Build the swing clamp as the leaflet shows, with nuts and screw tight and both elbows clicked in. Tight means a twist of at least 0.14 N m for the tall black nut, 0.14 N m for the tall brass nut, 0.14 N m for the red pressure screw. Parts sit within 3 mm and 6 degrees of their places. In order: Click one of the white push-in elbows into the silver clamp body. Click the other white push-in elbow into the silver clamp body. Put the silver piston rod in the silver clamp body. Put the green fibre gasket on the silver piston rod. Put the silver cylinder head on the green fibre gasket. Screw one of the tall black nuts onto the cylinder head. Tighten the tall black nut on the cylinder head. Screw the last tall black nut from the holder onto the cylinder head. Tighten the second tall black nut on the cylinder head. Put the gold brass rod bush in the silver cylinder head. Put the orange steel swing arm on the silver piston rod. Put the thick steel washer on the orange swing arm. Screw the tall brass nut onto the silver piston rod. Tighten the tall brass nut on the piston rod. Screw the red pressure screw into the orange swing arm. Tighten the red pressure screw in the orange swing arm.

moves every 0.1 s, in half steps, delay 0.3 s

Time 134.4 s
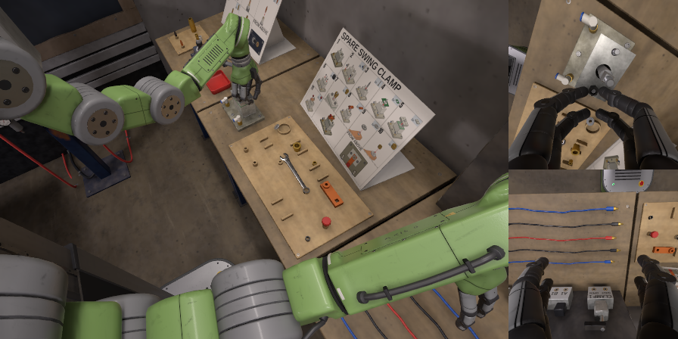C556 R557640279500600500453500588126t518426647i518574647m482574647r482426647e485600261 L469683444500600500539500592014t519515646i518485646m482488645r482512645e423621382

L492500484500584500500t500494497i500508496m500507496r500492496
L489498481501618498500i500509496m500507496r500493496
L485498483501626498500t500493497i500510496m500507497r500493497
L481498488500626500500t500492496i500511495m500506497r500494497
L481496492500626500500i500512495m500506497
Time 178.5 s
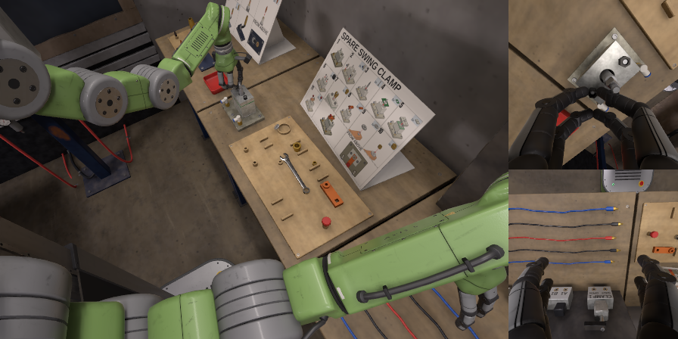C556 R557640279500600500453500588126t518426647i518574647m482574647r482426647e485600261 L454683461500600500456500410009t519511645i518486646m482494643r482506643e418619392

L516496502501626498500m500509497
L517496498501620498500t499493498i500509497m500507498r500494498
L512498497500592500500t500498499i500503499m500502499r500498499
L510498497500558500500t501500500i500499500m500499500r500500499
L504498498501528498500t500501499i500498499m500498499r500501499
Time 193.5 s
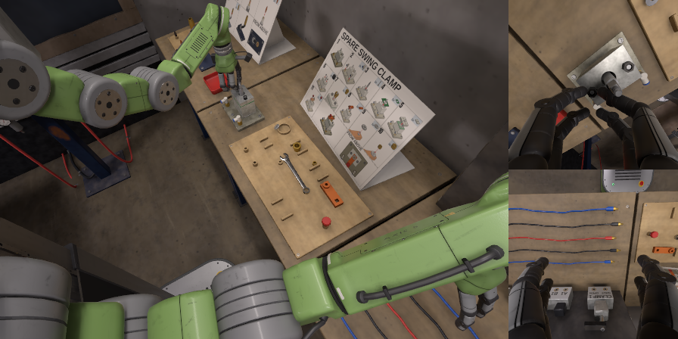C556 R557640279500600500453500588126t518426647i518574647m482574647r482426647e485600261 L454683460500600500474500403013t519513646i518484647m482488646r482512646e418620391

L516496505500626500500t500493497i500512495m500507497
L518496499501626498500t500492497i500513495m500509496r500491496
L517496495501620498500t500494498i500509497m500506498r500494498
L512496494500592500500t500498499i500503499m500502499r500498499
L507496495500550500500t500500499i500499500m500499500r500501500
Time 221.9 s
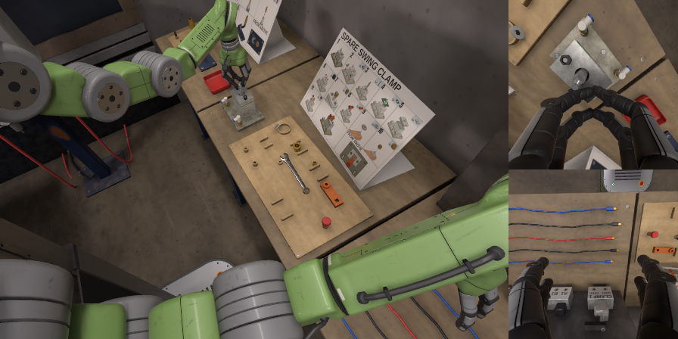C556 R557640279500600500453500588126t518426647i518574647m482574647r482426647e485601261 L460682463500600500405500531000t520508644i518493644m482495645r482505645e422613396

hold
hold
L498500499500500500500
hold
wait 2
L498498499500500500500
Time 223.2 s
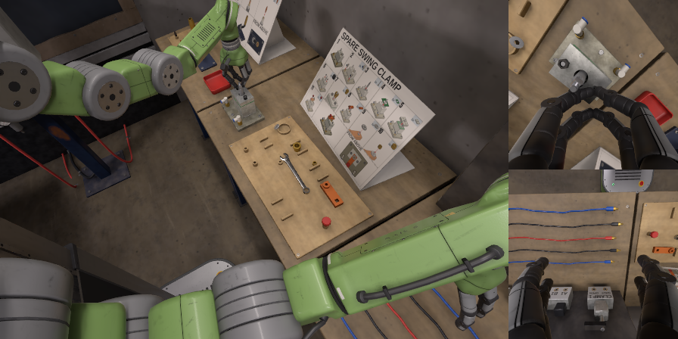C556 R557640279500600500453500588126t518426647i518574647m482574647r482426647e485601261 L460682463500600498407500536000t520508644i518494644m482495645r482505645e423612396

hold
Lm500524483r500476483
Lt499485492i500523487m500518487r500482487
Lt499496498i500509496m500502497r500498497
Lt499505502i500494501m500486503r500514503
Lt499508502i500490502m500482504r500518504
Lt499509503i500488503m500485504r500514504
L498500496t499508502i500493502m500494502r500506502
Lt499503501r500500501
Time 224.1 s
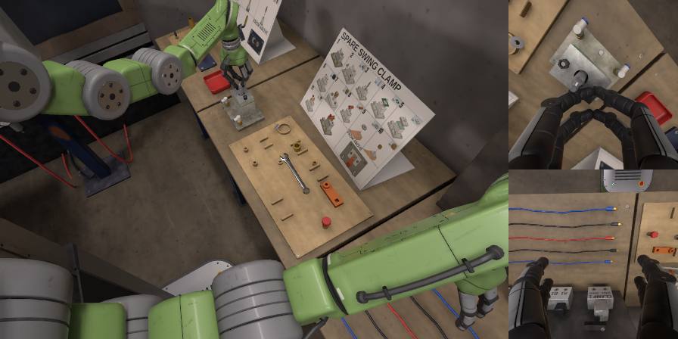C556 R557640279500600500453500588126t518426647i518574647m482574647r482426647e485601261 L460681463500600498407500536001t519510645i518492645m482489644r482511644e423611396

Lt500499500m500502500r500498500
hold
Lm500502500r500498500
hold
L495500496503488500500
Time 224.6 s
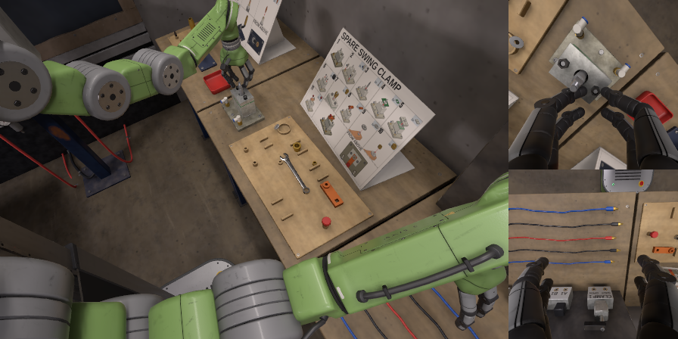C556 R557640279500600500453500588126t518426647i518574647m482574647r482426647e485601261 L460682463500600498407500536018t518517647i518483647m482480647r482520647e423612396

L491504498503466500500m500501500r500499500
L487504497503444500500
L488500496501428498500m500501500r500499500
L487498495500420500500m500501500r500499500
L487498495500418500500m500501500r500499500
L487498495500418500500
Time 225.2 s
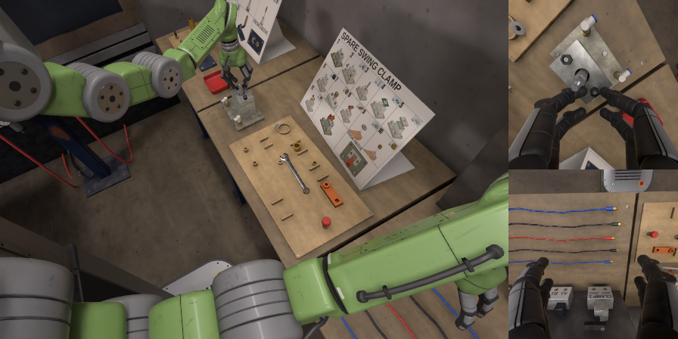C556 R557640279500600500453500588126t518426647i518574647m482574647r482426647e485601261 L459682463500600500401500516017t518517647i518483647m482482647r482518647e422614395

L487498495500420500500
L488496496500420500500
L489498494500422500500
L489498494500434500500
L491498495500452500500
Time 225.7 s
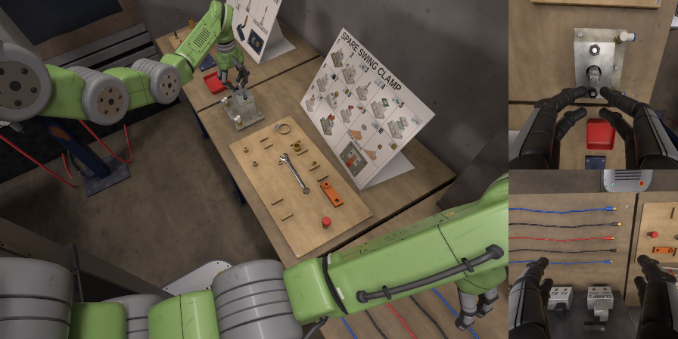C556 R557640279500600500453500588126t518426647i518574647m482574647r482426647e485601261 L456682462500600500415500447017t518517647i518483647m482483647r482517647e420617393

L495498496500472500500
hold
L500498497500498500500
hold
L497498498
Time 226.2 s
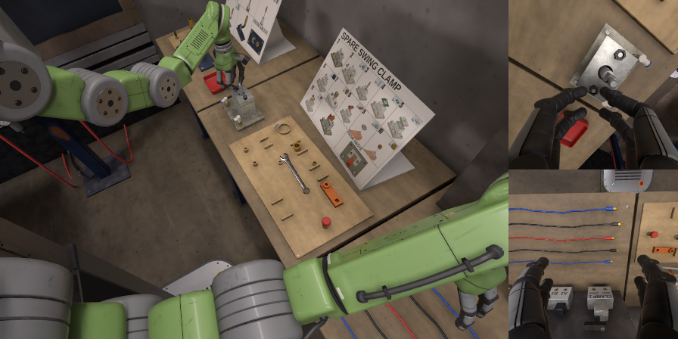C556 R557640279500600500453500588126t518426647i518574647m482574647r482426647e485601261 L454682461500600500452500412017t518517647i518483647m482483647r482517647e418619392

hold
Lt500498500i500502500m500501500r500499500
Lt500494500i500506500m500505500r500495500
Lt500494500
Lt500494500i500506500m500505500r500495500
Lt500499499i500501499m500505500r500495500
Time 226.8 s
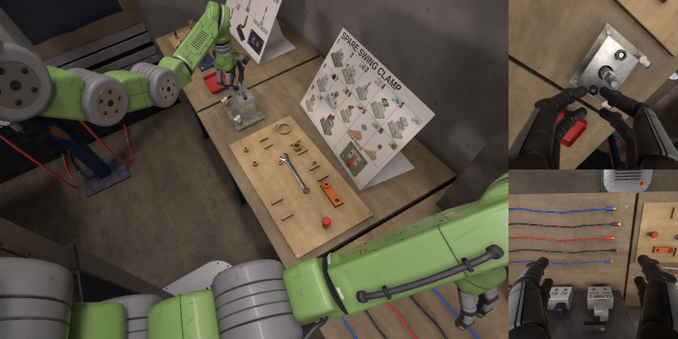C556 R557640279500600500453500588126t518426647i518574647m482574647r482426647e485601261 L454683461500600500452500412015t518515647i518484647m482483647r482517647e418619392

Lm500505500r500495500
Lm500505500r500495500
Lm500505500r500494500
Lt500492497i500510496m500508496r500492496
Lt500483493i500522490m500519489r500481489
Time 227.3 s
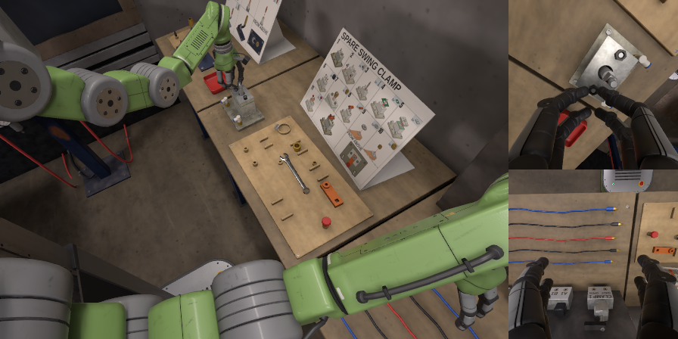C556 R557640279500600500453500588126t518426647i518574647m482574647r482426647e485601261 L454683461500600500452500412011t518513647i518486647m482491647r482509647e418619392

Lt500476487i500532481m500529480r500471480
L500496500500516500500t500476487i500533481m500529481r500471481
L503496502500540500500t500476487m500529481r500471481
L505502504500554500500t500479489i500525486m500527483r500473483
L504506501500558500500i500527484m500528482r500472482
L504506501500560500500i500528483m500529481r500471481
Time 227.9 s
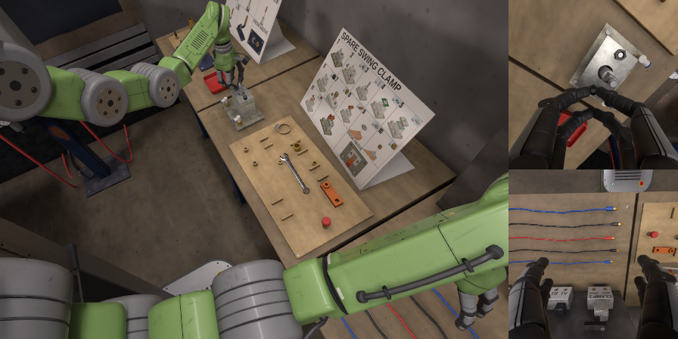C556 R557640279500600500453500588126t518426647i518574647m482574647r482426647e485601261 L454682462500600500449500414001t518510646i518492644m482495645r482505645e419618393

L504506501500560500500
L503506500500544500500
L500506497502522501500
hold
hold
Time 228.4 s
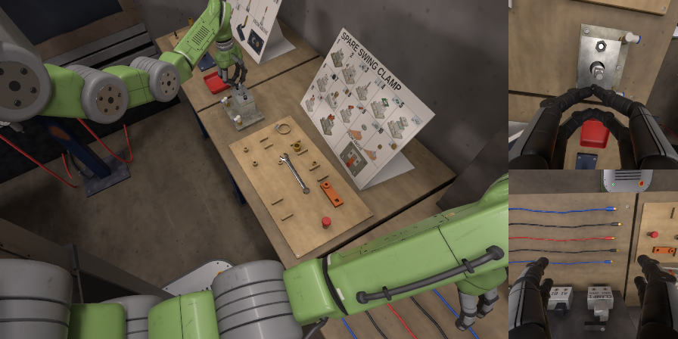C556 R557640279500600500453500588126t518426647i518574647m482574647r482426647e485601261 L456681463501600500412501452000t520507645i518492645m482495645r482505645e420615395

L498498499500500500500
hold
hold
hold
L497498498500500500500
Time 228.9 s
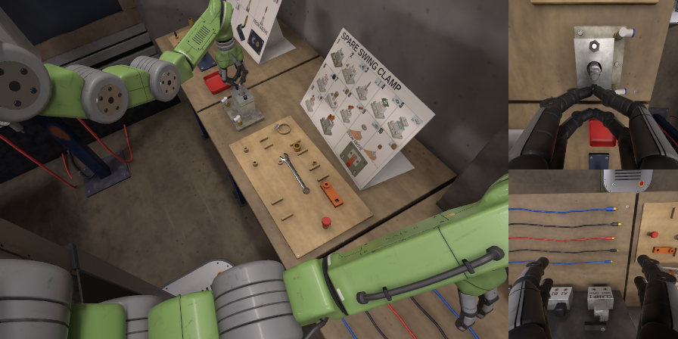C556 R557640279500600500453500588126t518426647i518574647m482574647r482426647e485601261 L456681463501600500410501456000t520507645i518492645m482495645r482505645e420615395

hold
Lm500528481r500472481
Lm500527481r500473481
Lt499481489
L500498497t499485492i500524487m500520487r500480487
Lt499497497i500509495m500503496r500497496
Lt499507501i500495500m500488501r500512501
Lt499510502i500492502m500485503r500516503
Lt499510502i500490502r500514503
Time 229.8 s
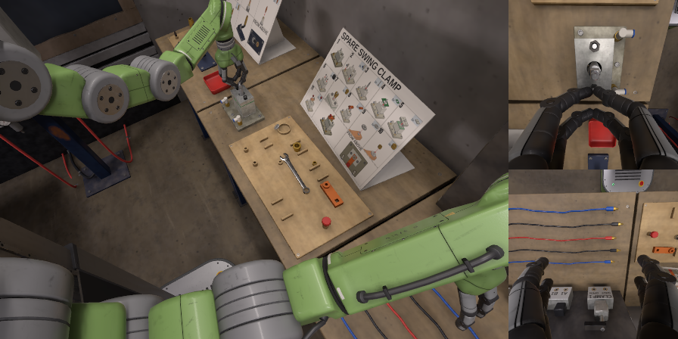C556 R557640279500600500453500588126t518426647i518574647m482574647r482426647e485601261 L456681463501600500410500455000t520507645i518492645m482495644r482505644e420615395

Li500494502m500493502r500507502
Lt500501500i500498500m500499500r500501500
Lr500499500
Lm500501500r500498500
Lm500501500
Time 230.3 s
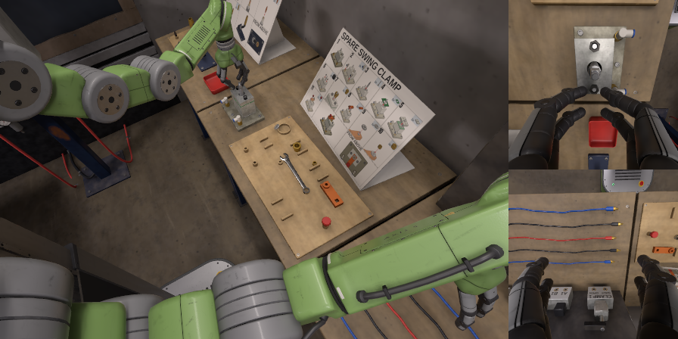C556 R557640279500600500453500588126t518426647i518574647m482574647r482426647e485601261 L456681463501600500410500456018t518517646i518483647m482481646r482519647e420615395

Lm500501500
L495502496500486500500m500501500r500499500
L492506494500466500500m500501500r500499500
L489506491500446500500m500501500
L490500490500434500500m500501500r500499500
L490498490500440500500m500501500r500499500
L493498492500456500500t500499500i500502500m500501500r500498500
L497498495500476500500t500495500i500505500m500505500r500495500
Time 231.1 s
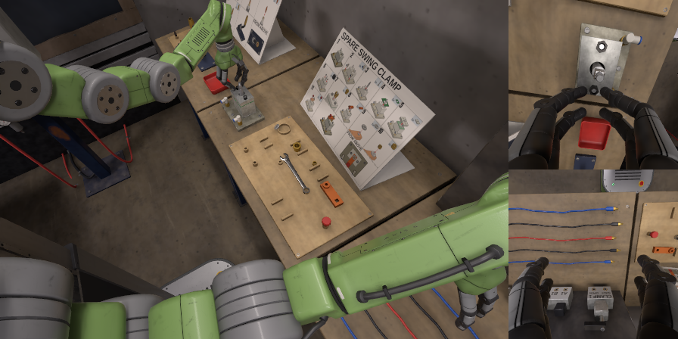C556 R557640279500600500453500588126t518426647i518574647m482574647r482426647e485601261 L455682463501600500422500438018t518517646i518483647m482482646r482518647e419617394

Lr500495500
Lt500495500i500505500m500505500r500495500
Lt500501500i500501500m500505500r500495500
Lt500501500m500505500r500495500
Lm500505500r500495500
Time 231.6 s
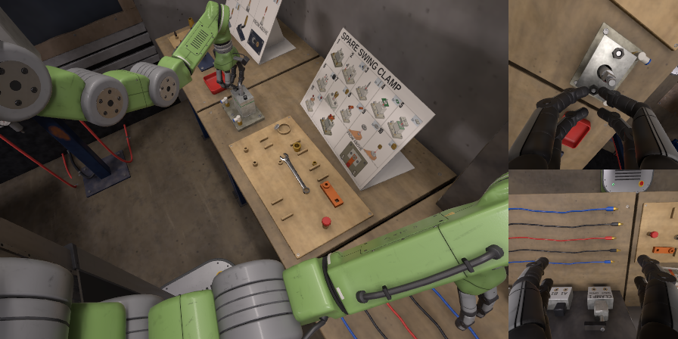C556 R557640279500600500453500588126t518426647i518574647m482574647r482426647e485601261 L454682462500600500447500415011t518514647i518486647m482486647r482514647e418618393

Lm500505500r500495500
Lt500497498i500505498m500503498r500496498
Lt500488495i500518492m500515492r500485492
Lt500480490i500529484m500526483r500474483
Lt500477488i500533480m500530480r500470480
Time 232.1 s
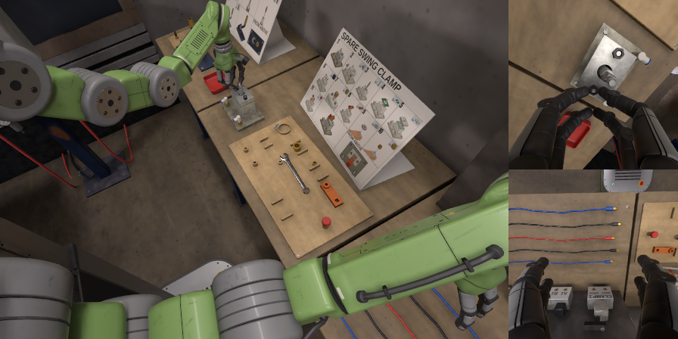C556 R557640279500600500453500588126t518426647i518574647m482574647r482426647e485601261 L454682462500600500446500416011t518514647i518487647m482493647r482507647e418618393

Lt500480490i500530483m500528483r500473482
L498504496499512502500i500525485m500527484r500473483
L498506499499528502500i500527484m500528483r500472482
L500506500500538500500t500483491i500527483m500529482
L501506498500540500500
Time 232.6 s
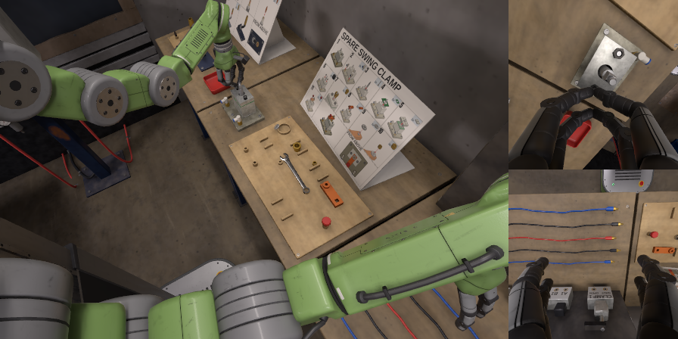C556 R557640279500600500453500588126t518426647i518574647m482574647r482426647e485601261 L454682462501600500446501416000t518507644i518493644m482495645r482505645e419618393

L501508498502540501500
L503508500500540503500
L500510497499528502500
L498510496499514502500
hold
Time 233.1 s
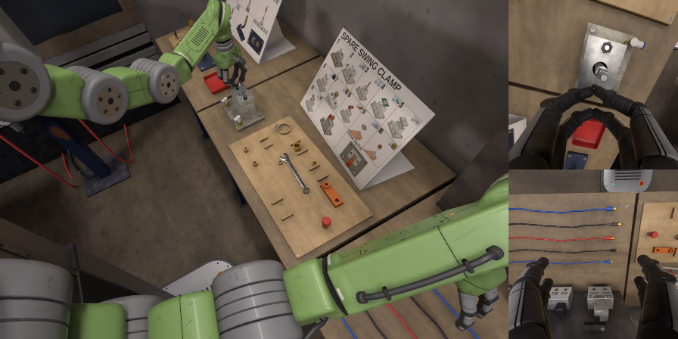C556 R557640279500600500453500588126t518426647i518574647m482574647r482426647e485601261 L455682463501600500422501437000t520508644i518492645m482495645r482505645e419617394

hold
L498500499500500500500
hold
hold
hold
L498498499500500500500
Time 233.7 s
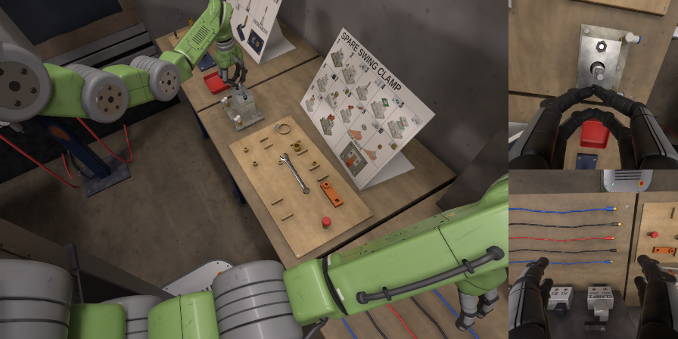C556 R557640279500600500453500588126t518426647i518574647m482574647r482426647e485601261 L456681463501600499417500444000t520508645i518492645m482495645r482505645e420615395

hold
Lm500528482r500473482
Lm500527482
L498498499500500500500m500526482
Lr500474482
Lm500525482r500475482
hold
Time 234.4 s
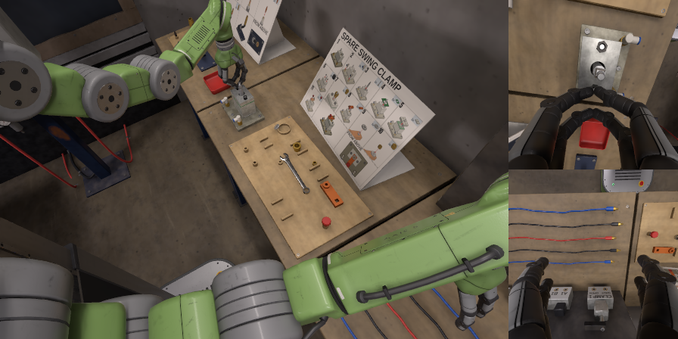C556 R557640279500600500453500588126t518426647i518574647m482574647r482426647e485601261 L456682463501600499418500443000t520508645i518492645m482495645r482505645e420615395

Lm500524483r500476483
Lt499486492i500523486m500518487r500482487
Lt499496497i500509495m500502496r500498496
Lt499506502i500495501m500486503r500514503
Lt499508502i500491502m500482504r500518504
Lt499509502i500489502m500486504r500515504
Lt499508502i500493502m500494502r500506502
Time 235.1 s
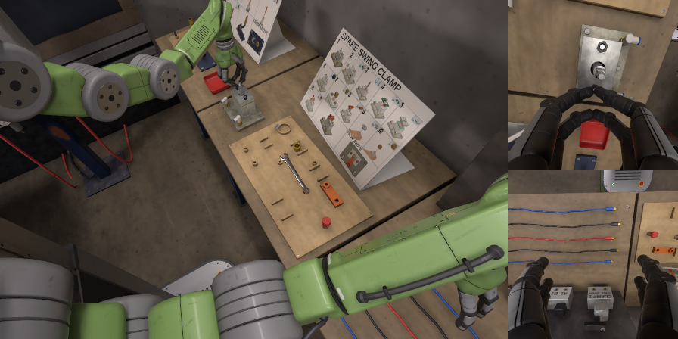C556 R557640279500600500453500588126t518426647i518574647m482574647r482426647e485601261 L456682463501600499418500443000t519509644i518493645m482494642r482506642e420615395

L498498496t500503501m500500501
Lt500499500m500502500r500498500
Li500501500
Lm500502500r500498500
Lm500502500r500498500
L498484496503504500500
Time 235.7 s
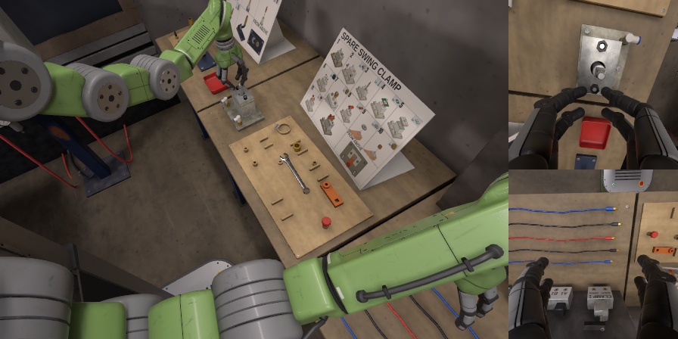C556 R557640279500600500453500588126t518426647i518574647m482574647r482426647e485601261 L456682463501600499418500443019t518517647i518483647m482480647r482520647e420615395

L497464495
L497436495502502501500m500501500r500499500
L499414494502502501500t500501500i500498500m500499500r500501500
L519422472500518500500t500504500i500496500m500497500r500502500
L544450443499538502500
L564486418499554502500r500502500
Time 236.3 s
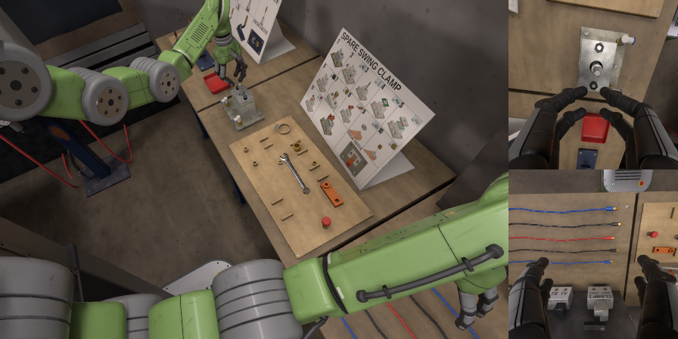C556 R557640279500600500453500588126t518426647i518574647m482574647r482426647e485601261 L455675463501600500417501444017t518517647i518484647m482482646r482518647e419615394

L574512406499564502500
L579528399499568502500
L579532399499570502500
L578532401498570499500
L578532401498570499500
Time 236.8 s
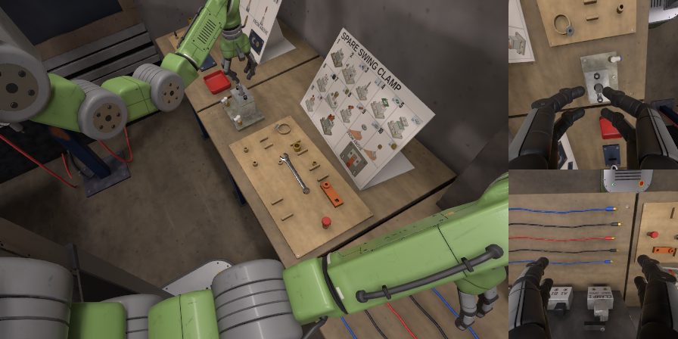C556 R557640279500600500453500588126t518426647i518574647m482574647r482426647e485601261 L467665449500600501403500476025t518521647i518480647m482479646r482520647e424617386

L578530401498568499500
L578530401500568500500
L578530401500568500500
L578530404498568499500
L565536417498558499500
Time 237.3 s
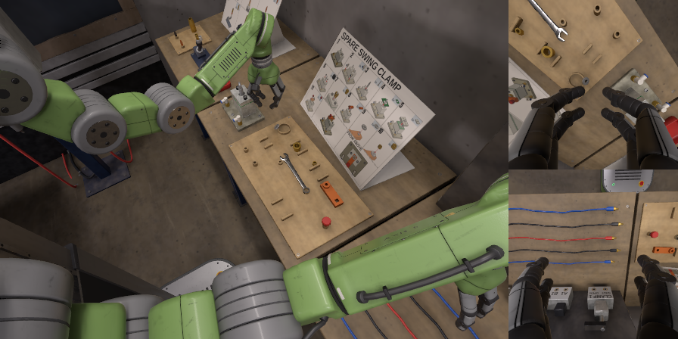C556 R557640279500600500453500588126t518426647i518574647m482574647r482426647e485601261 L488674424500600500407500537025t518521647i518480647m482479646r482521647e431622373

L551546435500546497500
L529548459500528497500
L512540481500512497500
L501526496
L497516500
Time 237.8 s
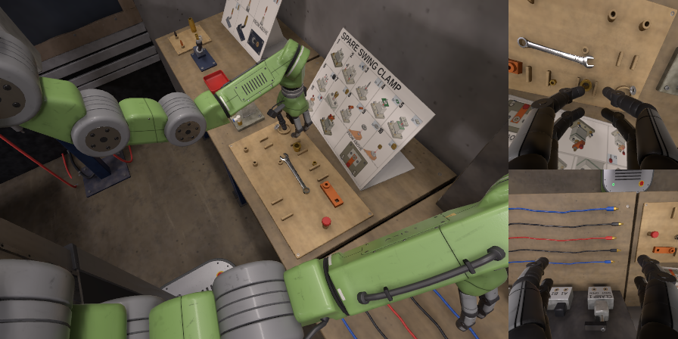C556 R557640279500600500453500588126t518426647i518574647m482574647r482426647e485601261 L506684402499600500440499580025t518521647i518480647m482479646r482521647e439622364

hold
L496500502500500500500
hold
hold
hold
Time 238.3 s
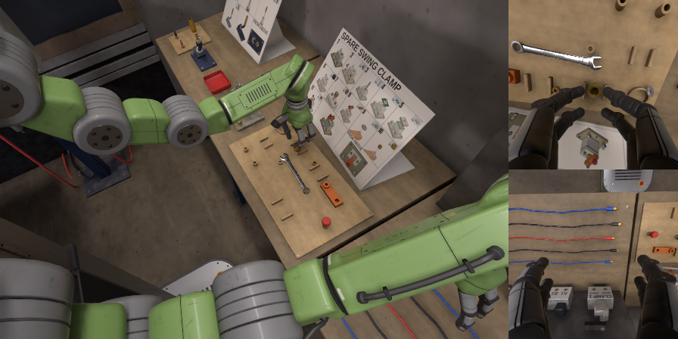C556 R557640279500600500453500588126t518426647i518574647m482574647r482426647e485601261 L508690400500600500444500583025t518521647i518480647m482479646r482521647e440623363

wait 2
L496500499
hold
L497498500
hold
L497498500
hold
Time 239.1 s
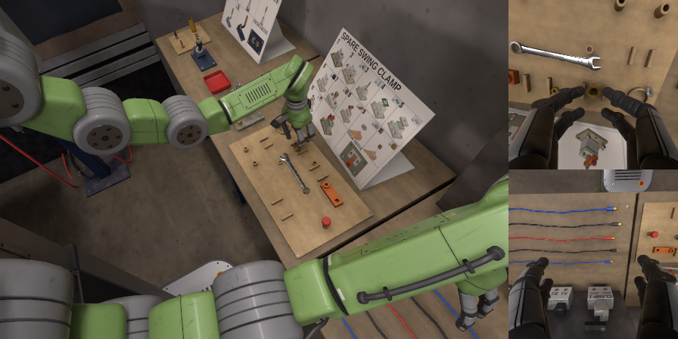C556 R557640279500600500453500588126t518426647i518574647m482574647r482426647e485601261 L508691400500600500444500583025t518521647i518480647m482479646r482521647e439623363

L497510500
L497526500
L497536500
L497536500
L497528500
L496524499
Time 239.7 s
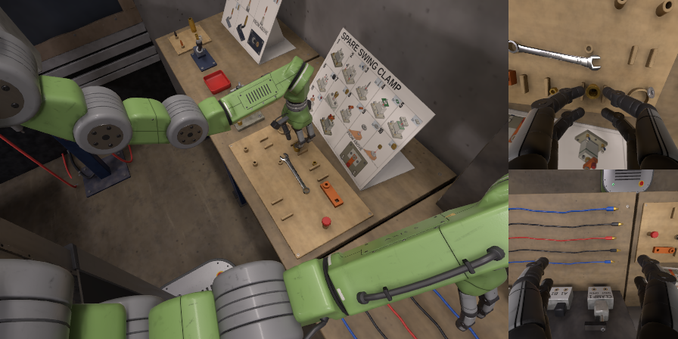C556 R557640279500600500453500588126t518426647i518574647m482574647r482426647e485601261 L508693400500600500444500583025t518521647i518480647m482479646r482521647e440623364

L498514499
L498508499
hold
L497500500
Lt500499500i500502500m500501500r500499500
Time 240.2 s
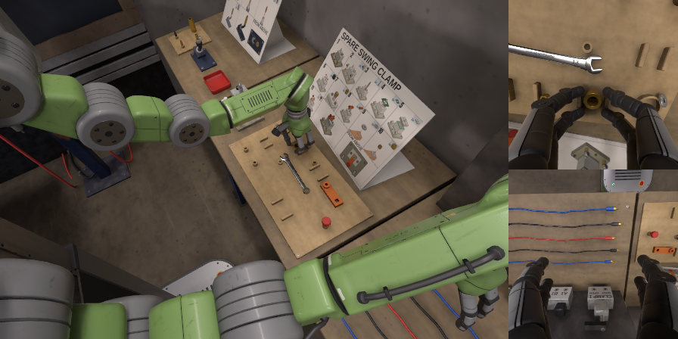C556 R557640279500600500453500588126t518426647i518574647m482574647r482426647e485601261 L508701400500600500444500583025t518521647i518480647m482479646r482521647e441624364

Lt500495500i500506500m500505500r500495500
hold
Lt500495500i500506500m500505500r500495500
Lt500495500i500506500m500505500r500495500
Lt500495500i500506500m500505500r500495500
Lt500495500i500506499m500505500r500495500
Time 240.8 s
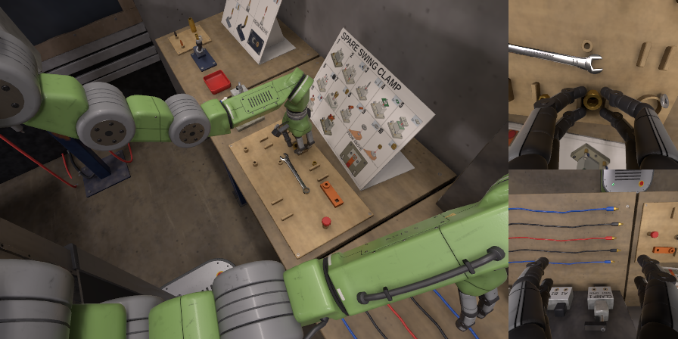C556 R557640279500600500453500588126t518426647i518574647m482574647r482426647e485601261 L508701400500600500444500583017t518517647i518484647m482483646r482517647e441623364

Lt500495500i500507499m500505500r500495500
Lt500495500m500505500r500494500
Lt500495500i500505500m500501500r500500499
Lt500497498i500504498m500504498r500495497
Lt500495496i500509495m500509495r500490495
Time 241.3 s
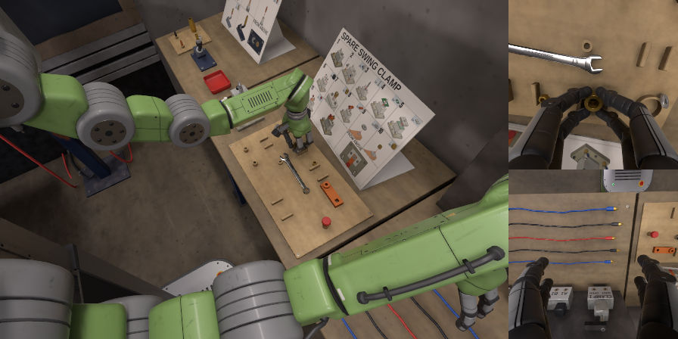C556 R557640279500600500453500588126t518426647i518574647m482574647r482426647e485601261 L508701400500600500444500583001t518509647i518492647m482489647r482511647e441624364

Lt500493496i500511494m500511495r500488495
Li500511495m500510496r500488496
Li500511495r500489496
Lt500493497m500509496
Li500512495m500510496r500489495
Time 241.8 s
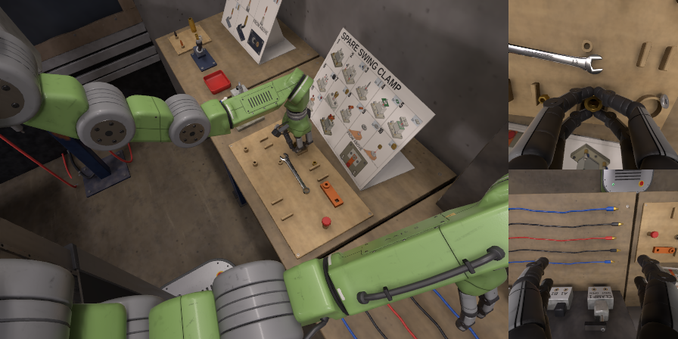C556 R557640279500600500453500588126t518426647i518574647m482574647r482426647e485601261 L508701400500600500444500583000t519507646i518494646m482493645r482508646e441624364

Lt500492497r500488495
L496480499i500513494m500511495
L493456502
L482436519t499492496m500511495r500487494
L464426543
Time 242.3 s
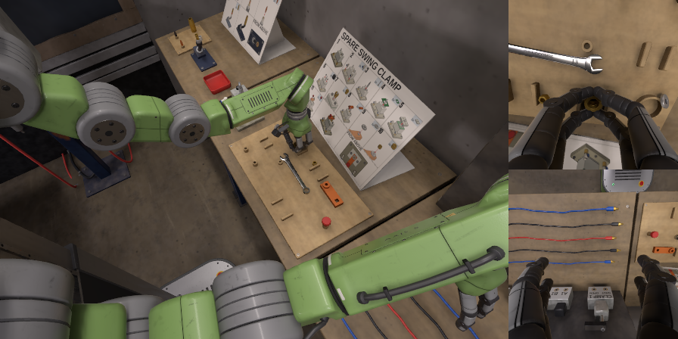C556 R557640279500600500453500588126t518426647i518574647m482574647r482426647e485601261 L508701400500600500444500583000t519506646i518494646m482493645r482507646e441624364

L443430567
L429440584
L422450594
L422452596
L420452595
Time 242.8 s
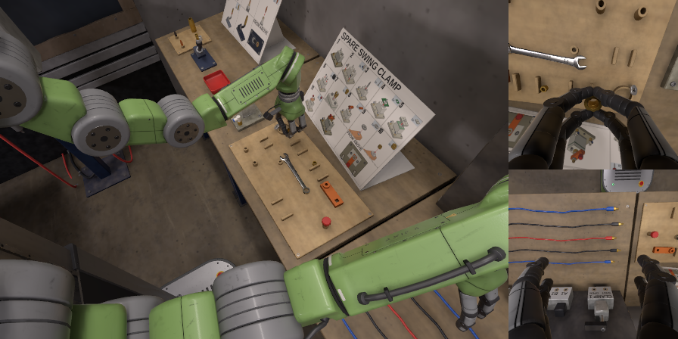C556 R557640279500600500453500588126t518426647i518574647m482574647r482426647e485601261 L502687408501600500444500583000t519506646i518494646m482494645r482507646e436624366

L420450595
L422450594
L423452592
L429456584
L439462571
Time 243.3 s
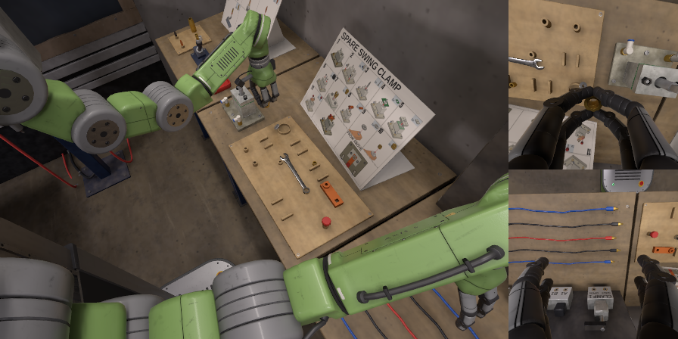C556 R557640279500600500453500588126t518426647i518574647m482574647r482426647e485601261 L482674432501600500444501583000t519506646i518494646m482494645r482507646e428621376

L455476551
L470490532
L484500518
L492504504
L498502499
